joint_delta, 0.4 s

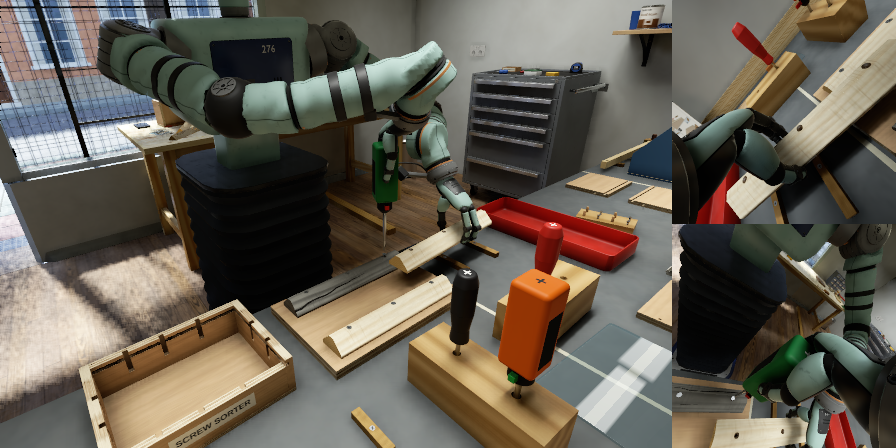R joints 79 2 -46 52 145 -136 -36, 416 87 1022, -4 -7 -100, -88 47 0, 36, tips 21 16 104, 17 64 105, 3 65 105. L joints 29 49 -42 111 47 -84 80, 474 223 871, 0 0 -100, -100 -1 0, 42, tips 13 -11 105, 17 -66 105, 4 -66 105. Torso joints 311. Base. Camera 933 -387 1251, -75 51 -43, 58 81 -5

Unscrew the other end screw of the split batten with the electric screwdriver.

R501497501489497499493485t499524493i500482496m500494498 L500500500501500500500485t502470492i500519496m500512497 B500500500
